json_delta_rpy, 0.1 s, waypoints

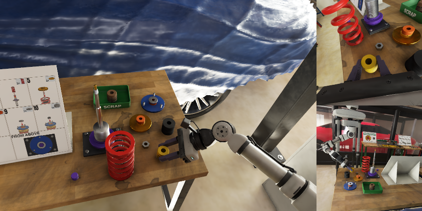R 668 -58 769, 31 73 -61, 93 -38 1, 41. Camera 320 185 1446, 60 -34 -73, -40 -91 10

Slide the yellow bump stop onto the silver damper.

{"arm": {"position": {"x": -0.4, "y": 0.9, "z": 30.7}, "rotation": {"roll": 0.0, "pitch": 0.0, "yaw": -0.5}, "grip": 0.23}}
